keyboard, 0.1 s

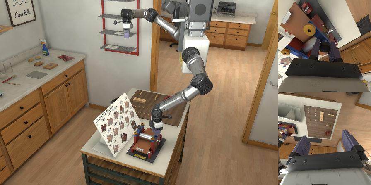R -95 571 1935, 0 100 0, 5 0 100, 94. L 126 1031 1240, 0 100 0, 26 0 -96, 28. Base. Camera 1195, 0 50 86, 100 -1 0

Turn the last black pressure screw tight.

L> e1 z15
